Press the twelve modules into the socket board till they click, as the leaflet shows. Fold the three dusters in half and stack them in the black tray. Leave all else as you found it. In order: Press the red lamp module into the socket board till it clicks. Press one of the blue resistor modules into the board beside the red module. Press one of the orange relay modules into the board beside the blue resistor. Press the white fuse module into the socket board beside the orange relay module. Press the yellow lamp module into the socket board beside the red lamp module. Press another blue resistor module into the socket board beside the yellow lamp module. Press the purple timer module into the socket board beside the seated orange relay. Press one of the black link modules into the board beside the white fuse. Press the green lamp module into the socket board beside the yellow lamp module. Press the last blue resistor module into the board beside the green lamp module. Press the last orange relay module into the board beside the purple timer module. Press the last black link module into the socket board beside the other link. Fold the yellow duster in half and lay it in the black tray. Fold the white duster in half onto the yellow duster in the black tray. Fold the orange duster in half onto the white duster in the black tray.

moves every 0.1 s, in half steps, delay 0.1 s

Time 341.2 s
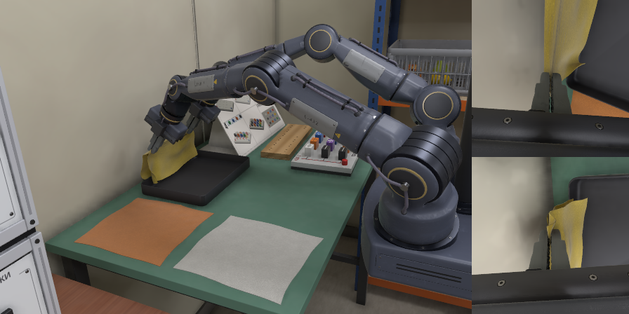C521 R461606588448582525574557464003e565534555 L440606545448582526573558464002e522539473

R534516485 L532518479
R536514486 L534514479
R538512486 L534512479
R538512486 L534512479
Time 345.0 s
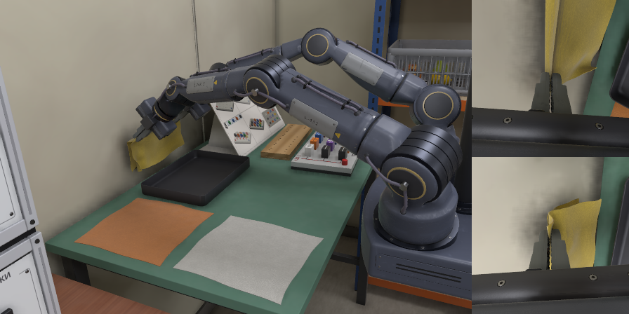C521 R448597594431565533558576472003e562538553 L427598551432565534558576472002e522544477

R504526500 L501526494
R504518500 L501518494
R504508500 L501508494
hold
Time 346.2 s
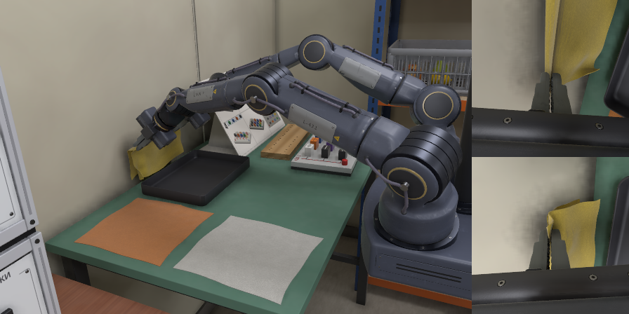C521 R448604594431564533558576472003e560541553 L426604551431564534558577472002e522547478

R506504501 L503506494
R508508501 L505510494
R508510499 L507514493
R513512495 L511514491
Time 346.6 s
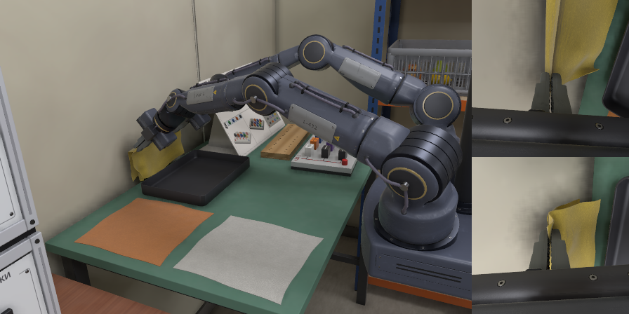C521 R448605594431564533558576472003e560541553 L426605551431564534558577472002e522547478

R519514494 L515512487
R525506490 L522508484
R531502489500502498500e510478497 L528502483498500498500
R536500486499502494500e514476501 L532500481497500494500
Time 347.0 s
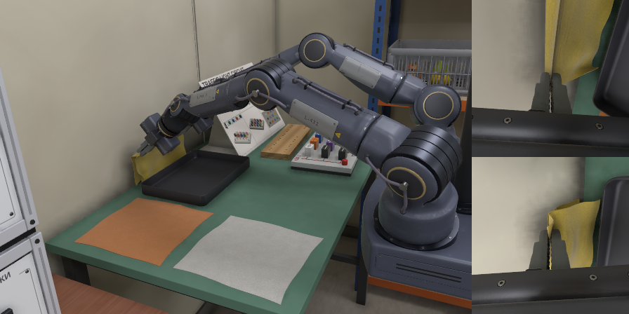C521 R452608592431564533558576472003e561537552 L430608549431564534558577472002e524542478

R536502486497500492500e514480503 L534502479495498491500
R536504486495500489500 L534504479495498489500
R538506486495502487500 L534506479495500489500
R538508484495502487500 L534508479493500489500
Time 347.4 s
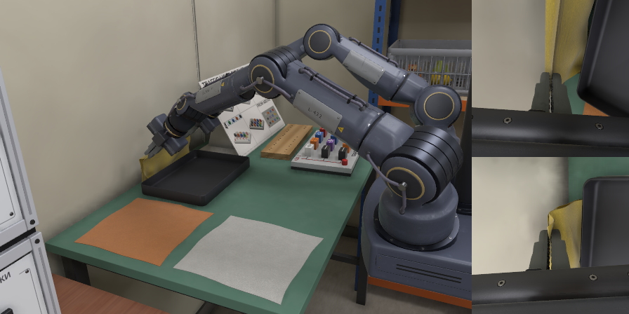C521 R458609589435569531562572470003e564532552 L437609546436569532562572470002e525536475

R536510486495500487500 L534512479493500489500
R535514488495500489500 L532514481493498487500
R533518487493502489500 L530518481495498487500
R533522487493502487500 L528522481495500487500
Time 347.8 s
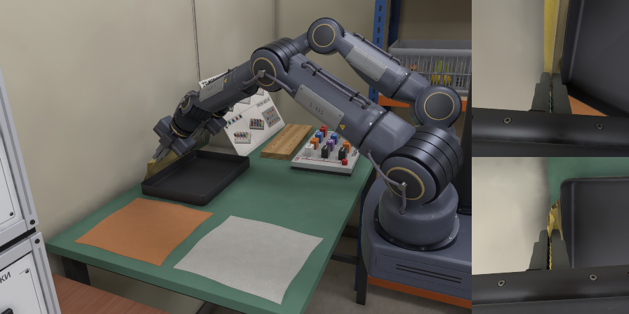C521 R464611586440575529567567468003e566529552 L442612543441575529567566467002e526534474

R529522489495500487500 L526522483493500489500
R527526491497500490500 L524526484493500489500
R525528492497500492500 L524530486495498491500
R521528492497500494500 L520530486
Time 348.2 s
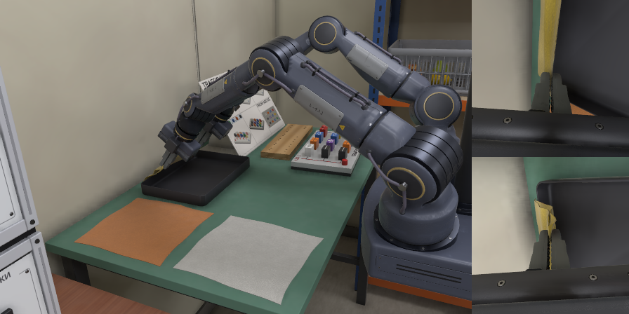C521 R469617584446580526572560465003e567529553 L447616541447580527572560464002e525534472

R521528494 L517528488
R521530492 L517528488
R521528492 L517528488
R525522490 L522522484
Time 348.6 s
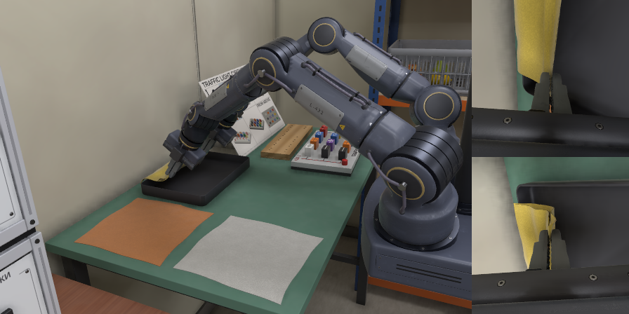C521 R473623582448582525574557464003e566530553 L451623539448582526573558464002e526534474

R529518489 L528518483
R533512487 L530512481
R533510487 L530512481
R533508487 L530510481
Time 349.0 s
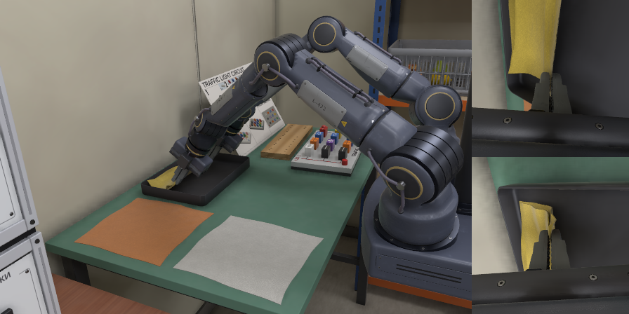C521 R477627580448582525574558464003e566528550 L456627537448581526573558464002e529532475

R531508487 L530508481
R531504489 L528504483
R529504491 L526502483
R523502492 L520502484
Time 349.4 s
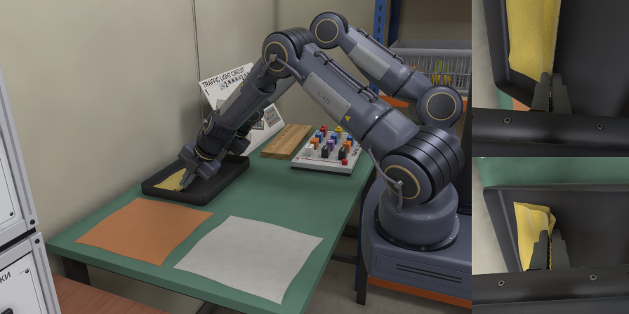C521 R483629577448582525574558464003e567525547 L462629534448581526573558464002e533528477

R519502494 L517504488
R517500494 L513502489
R515500495 L511500491
hold
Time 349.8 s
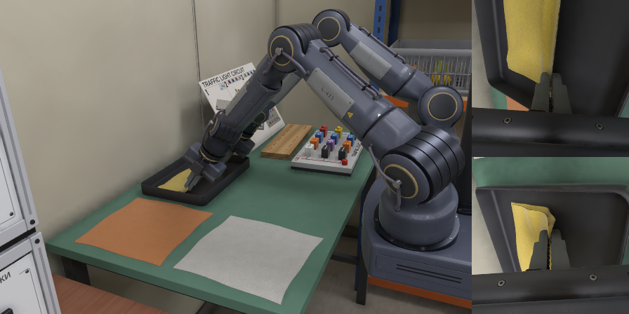C521 R487630575448582525574557464003e567523544 L465630532448581526573558464002e536526478

R506498501
L503500494
hold
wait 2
R504498500502502500512 L501500494500500498513
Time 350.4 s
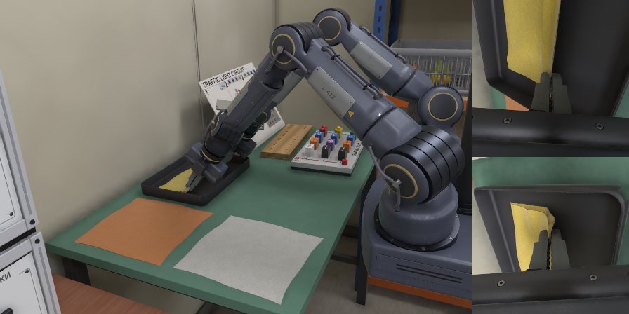C521 R487630575448582525574557464003e567523544 L466630532448581526573558464002e536526478

L501498494
hold
hold
hold
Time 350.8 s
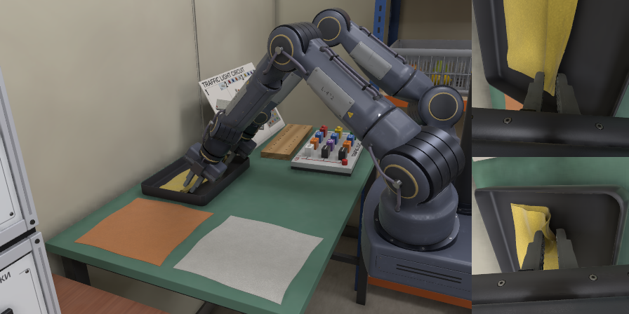C521 R488630575448582526573558464015e567523542 L465630531449582526574557464015e535526477

hold
R502496498500500500515 L504498498500500500515
hold
hold
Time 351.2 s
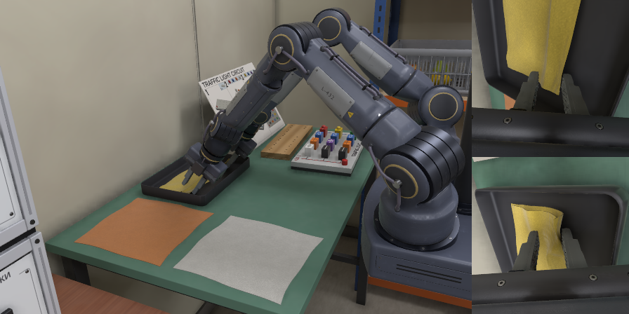C521 R488630575448582526573558464030e567523542 L466630531449582526574557464030e535526477

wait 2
R502498498 L502496498
R502496496
R504494496 L504494498
R506492497 L506494497
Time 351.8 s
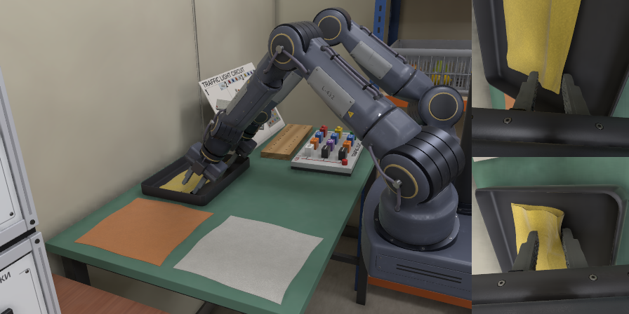C521 R488629575448582526573558464030e567522542 L466629531449582526574557464030e536525477

R506490497 L506490497
R509486495 L509486495
R513480493 L513480493
R517472492 L517474490
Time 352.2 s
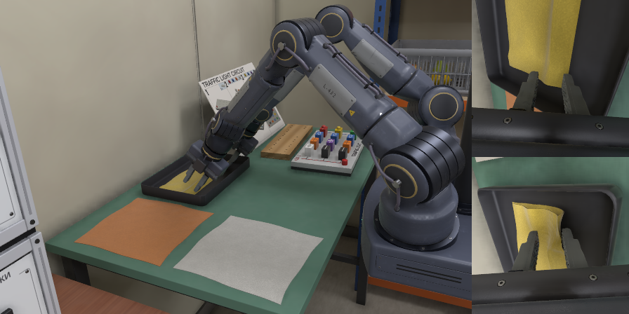C521 R489627574448582526573558464030e568521542 L467627531449582526574557464030e537524477

R519470490 L519470490
R517468490 L517468492
R515470491 L515468493
R511468493 L513468493
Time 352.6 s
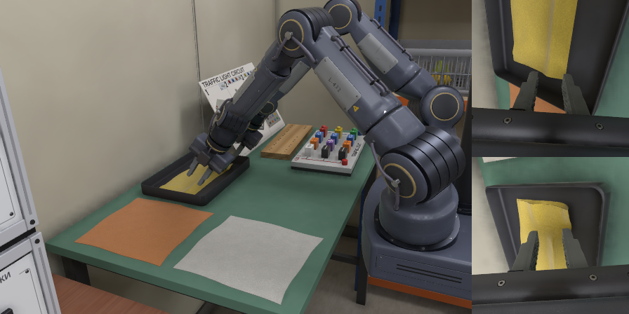C521 R493620572448582526573558464030e574515540 L471621529449582526574557464030e540518473

R511466495 L509466495
R506464497e524484519 L506466497
R504464498e524484521 L504466496
R504466498e521486512 L504466498
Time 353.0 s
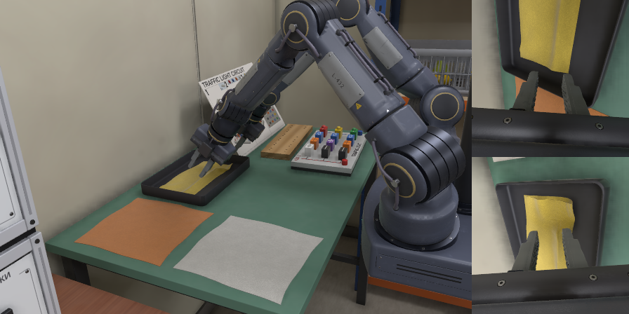C521 R494613572448582526573558464030e579510542 L472614528449582526574557464030e542514469

R504468496e518488506 L504468496
R504472496e516490506 L504472496
R502478498e512494505 L504478498
R502486498e506498503 L502486498
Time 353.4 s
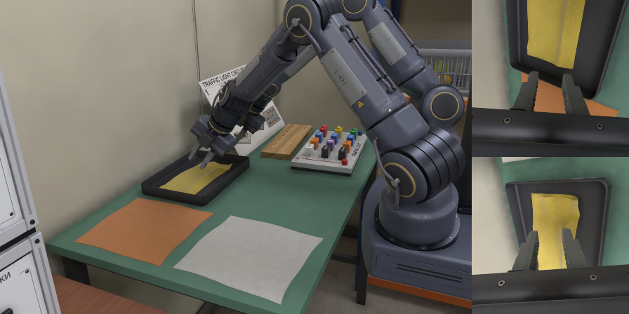C521 R495608572448582526573558464030e582508543 L473608528449582526574557464030e542511466

Re502500502
hold
hold
R503498486498500498514 L503498488498500498514
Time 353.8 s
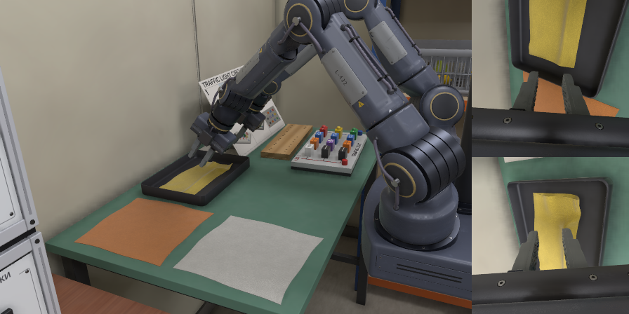C521 R495607572448582526573558464030e583508543 L473607528449582526574557464030e543511465

R505496472496500496500 L505496474496500496500
R504494456497500492500 L506494458497500494500
R508494444495500489500 L507492446495500491500
R509492431493502487500 L509492431493502487500
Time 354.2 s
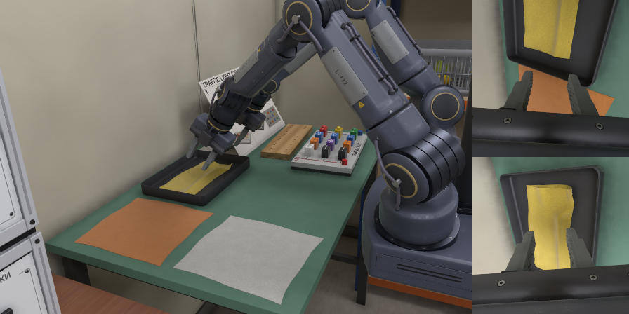C521 R495607565452584524576554463044e583507542 L473607522452584524576554463044e542509461

R510490419493502485500 L510492421493502485500
R511490409492500483500 L509492410492502483500
R514490407492500483500 L512490407492502483500
R514490407492502483500 L512490407492500483500
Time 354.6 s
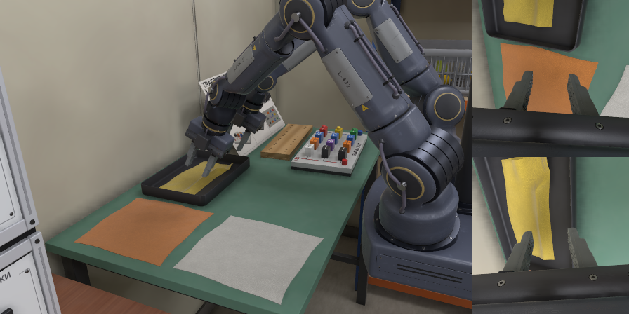C521 R497605548462590519581543459044e583505536 L475605505462590519580543459044e539506447

R514490405490502483500 L513490409490500483500
R516496405490502483500 L515494407490502481500
R522500406490502483500 L517498407490502481500
R528506404492502481500 L524504406492502481500
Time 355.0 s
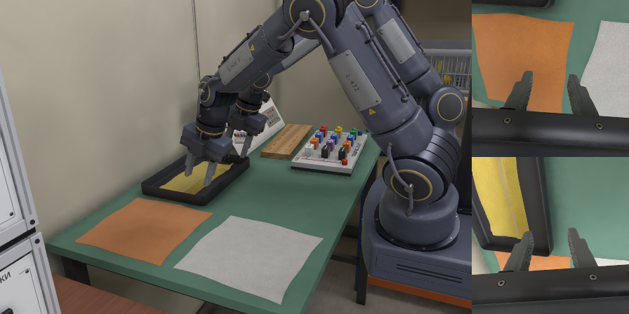C521 R501604526475596512585528455044e581506528 L478604483475596513585528455044e539503430

R533510411492500483500 L529510411492502483500
R537518411490500483500 L533516411490500483500
R539522414490502483500 L537520413490500483500
R541524414492502481500 L539522415490502483500
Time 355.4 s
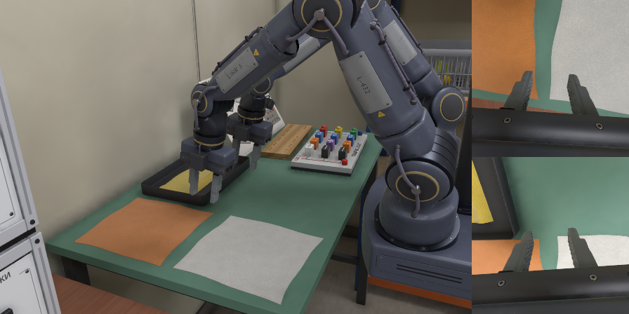C521 R507607509486599507587516453044e579506523 L483607466486599507587516453044e541502423

R541522416492502483500 L539522417492502483500
R541522414491502485500e482514476 L539522415491502485500
R539522417493500487500 L537522417493500487500
R536528423495500493500 L532530425495500491500
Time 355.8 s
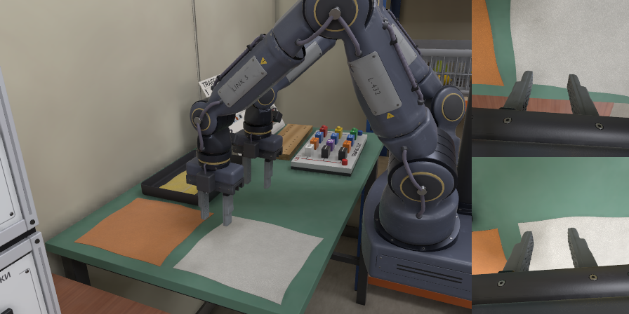C521 R514612491498600502587503452044e576509517 L491612448497600502587503452044e543502417

R531536433 L529538435
R523544452 L523542452
R515546467 L515544469
R508540485 L507538487
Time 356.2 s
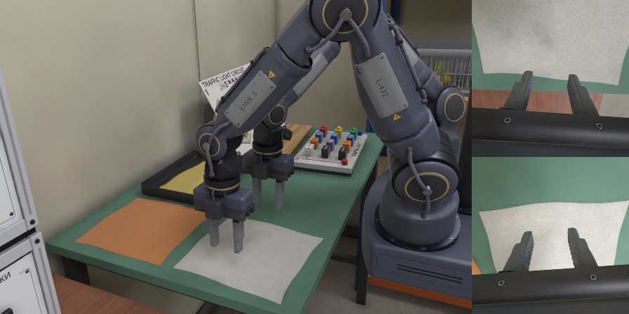C521 R520620478500600500587500452044e573512510 L496620436500600500588500452044e543503413

R504530496 L505530494e481510512
R504516500 L504514498
R502504502500500500500
R502498500 L502498500
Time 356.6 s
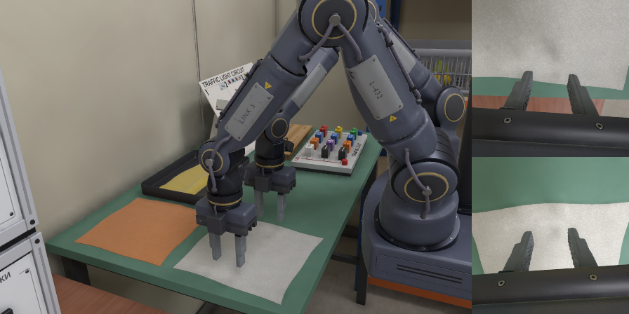C521 R520626477500600500587500452044e571515507 L496626434500600500588500452044e540505414

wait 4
R502498502
R502498504 L502496502
hold
hold
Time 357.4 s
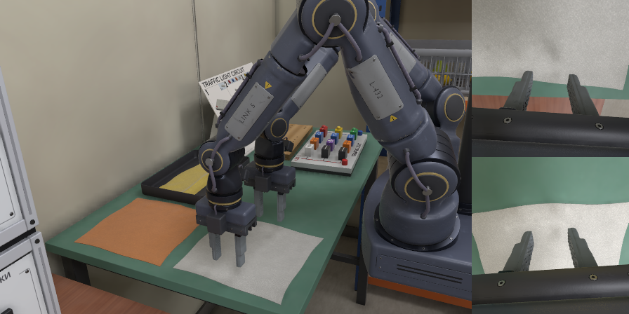C521 R520625477500600500587500452044e571515507 L496625434500600500588500452044e540505414

hold
R502508500 L502508502
R502518502 L502518502
R502526502 L502526500
R502528502 L502528500
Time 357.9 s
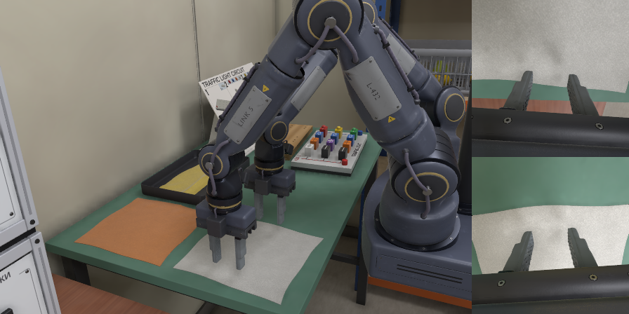C521 R520628477500600500587500452044e570516507 L496628435500600500588500452044e538505415

R502526500 L502528500
R502522502 L502524502500500502500
R500516500 L502518502
R502512500 L502512500
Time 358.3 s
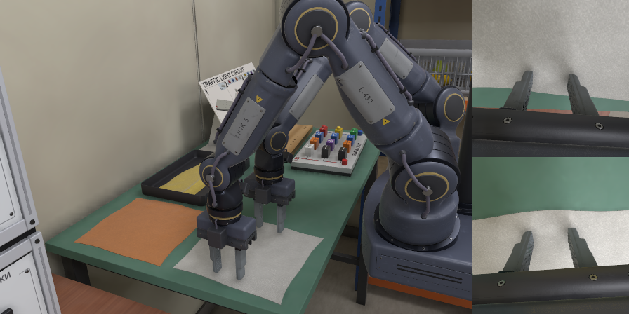C521 R520634477500600500587500452044e568519505 L496634435500600500588500452044e534508416

R502508500 L502508500
R502506500 L502504500
L502504500
hold
hold
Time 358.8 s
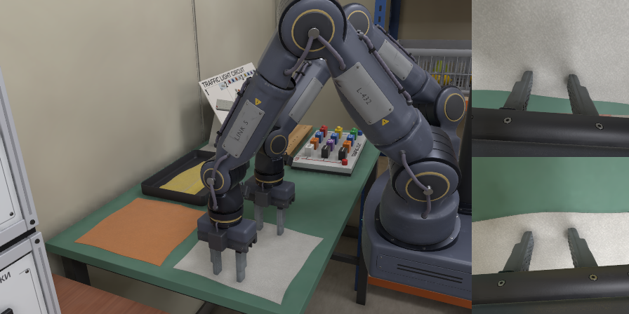C521 R520635477500600500587500451044e567520505 L496635435500600500588500452044e533509417

R502502500500500500492 L502504500500500500492
hold
hold
hold
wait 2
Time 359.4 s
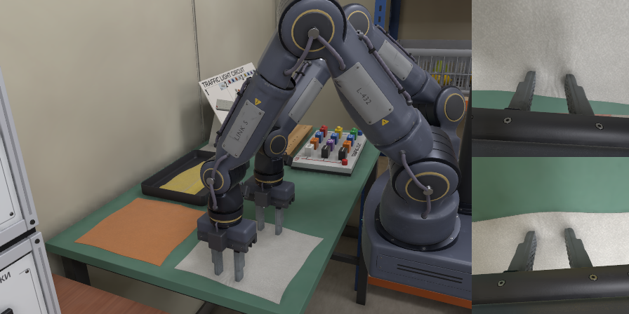C521 R520635477500600500587500451036e567520505 L496635435500600500588500452037e533509417

R502502500500498500493 L502506500500500500492
hold
hold
hold
R504504500498500500492 L502506500500500500491
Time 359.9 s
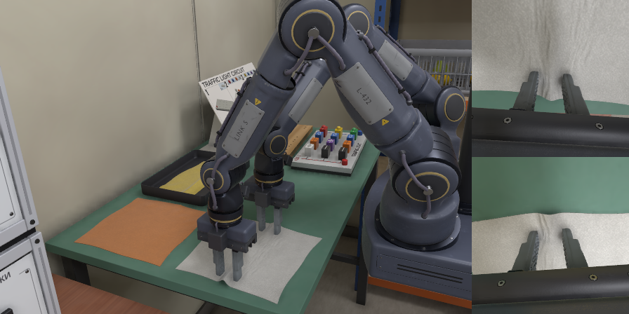C521 R520635477500600500588500452029e567520505 L496635435499600500588500452030e532509417

hold
R504504500500500500500
hold
R504504500500500500492 L502506500502500500492
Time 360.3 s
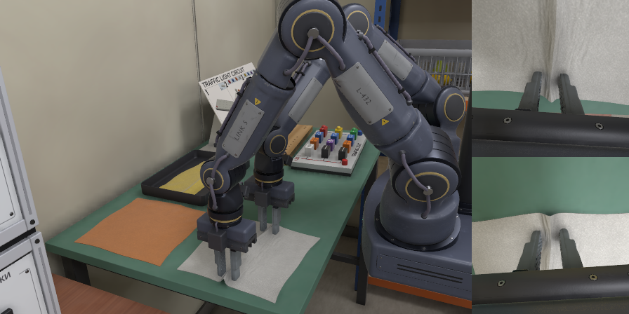C521 R520635477500600500588500452022e567520505 L496635435499600500588500452022e532509417

hold
hold
hold
R504504502500500500494 L504506500500500500494
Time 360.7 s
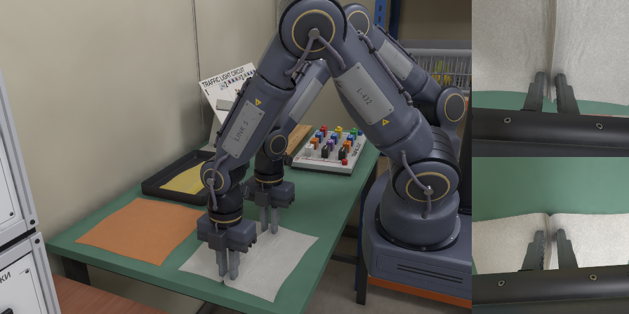C521 R520635477500600500588500452015e567520505 L496635435499600500588501452014e532509416

hold
hold
hold
R504504500500500500495 L504506500500500498495
hold
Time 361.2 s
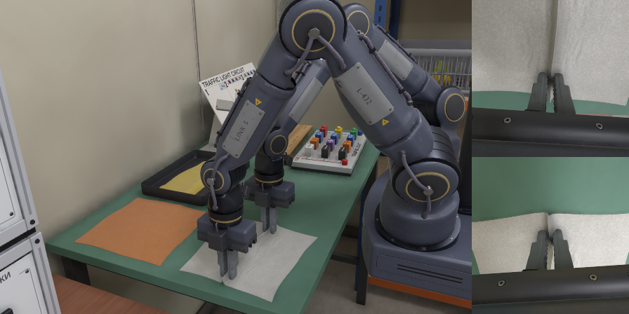C521 R520635477500600500588500452003e567520505 L496635435499600500588501452002e533509417

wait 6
R502496500 L502496500
R504484500 L502486500
R504472500 L502472502
R504462500 L504462502
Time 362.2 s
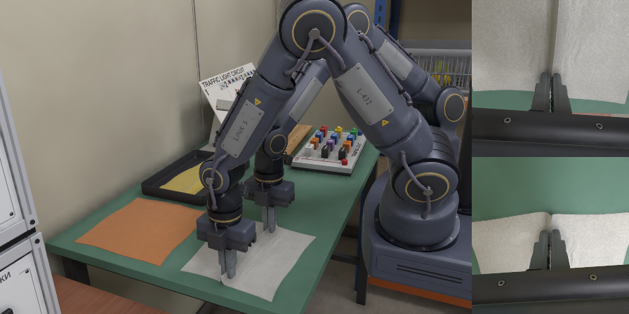C521 R520634477500600500588500452002e567519505 L496634435500600500588500452002e533509416

R502454502 L504454502
R502448502e516478518 L504448500
R502438500 L502438500
R502432500 L502432500
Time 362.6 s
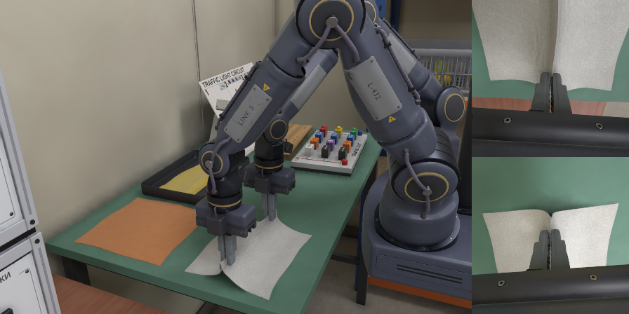C521 R520623477500600500588500452002e572513508 L496623435500600500588500452002e542503413

R502424500 L500424502
R501420506 L499420506
R496422520 L496422518
R491428533 L491428533
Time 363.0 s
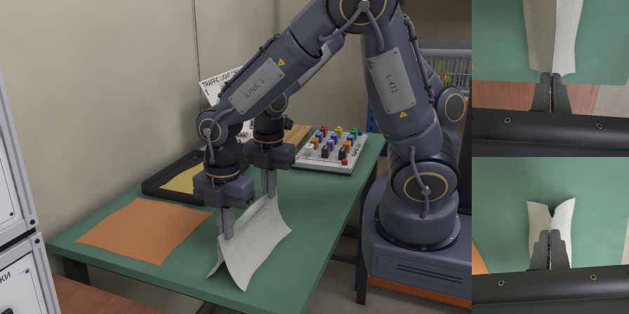C521 R520607478500600500588500452002e579507512 L496608436500600500588500452002e552499410

R483444553 L482442554
R477460568 L475460568500500502500
R472474580504500504500 L470474575503500506500
R467480583507500511500 L470480579505500511500
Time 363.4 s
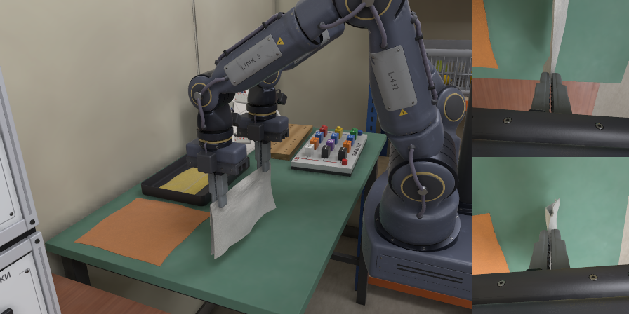C521 R515597489500600500588500452002e581505519 L491597447499600500588501452002e550499414

R468484581509500515500 L472482580507500515500
R467484583509498515500 L470484581508498517500
R468482581509498515500 L470484579509498515500
R468482581508498517500e509498533 L468484579509498515500
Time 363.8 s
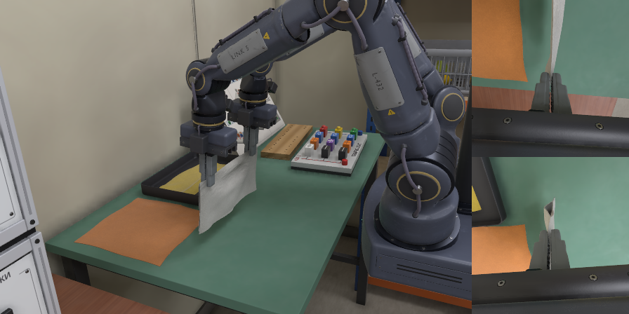C521 R508593507490599505588511453002e583503524 L484594464489599505587512453002e546500419

R466484581508500517500 L468484579509500515500
R465488583509500515500 L467486583508500517500
R463490585509498515500 L464490581508498517500
R462494581508498517500 L464494579508498517500
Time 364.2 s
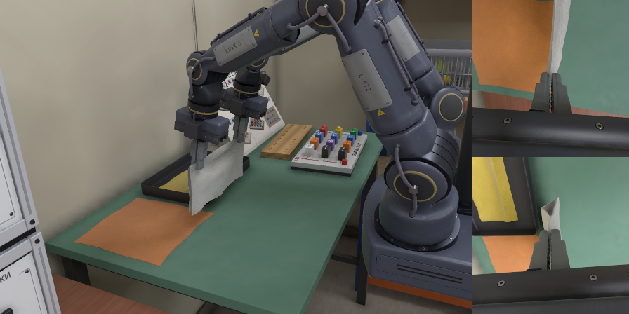C521 R500591524479597511586523455002e584504530 L477591481479597511586524454002e542502427

R460496580508498517500 L462496579509498515500
R460500580509500515500 L462498577508498517500
R460500578509500515500 L462500577508498517500
R460500580508498517500 L462500579508500517500
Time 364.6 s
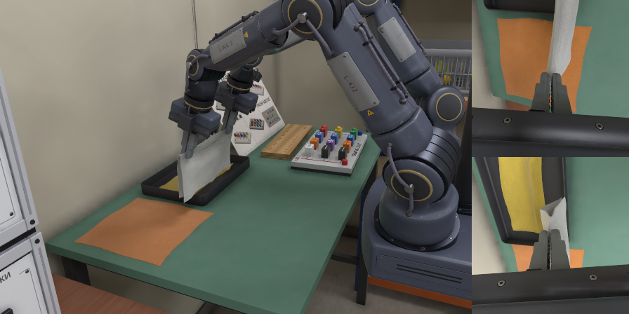C521 R493590538470594515584534457002e583505533 L470590495470594515584534457002e538504434

R462500579508498517500 L462500577509500515500
R462500579508498517500 L462500577509498515500
R460498576509498515500 L460500574508498517500
R460498578507500515500 L462500577508498517500
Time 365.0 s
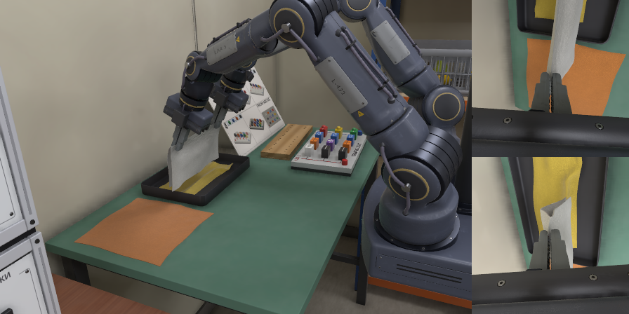C521 R483591557458588521579547461002e580509540 L460591514459589521579546460002e533511448

R460500576506500517500 L462500575508498517500
R460502574509498515500 L462500573507500515500
R465506567507498511500 L465506567505500511500
R468512561 L468512559
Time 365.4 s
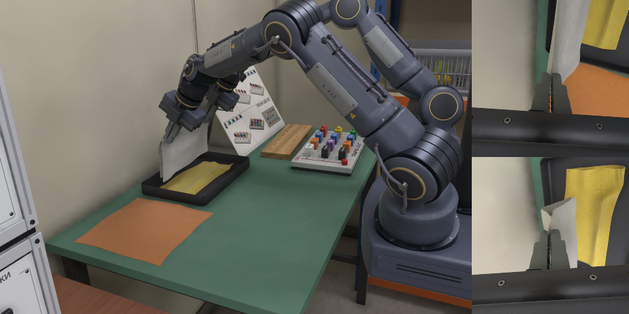C521 R475591571450583524575555463002e577513544 L453591528450583525575555463002e531516457

R473518550 L473520548
R476522542 L476522540
R481524530 L481524530
R486522523 L486522523
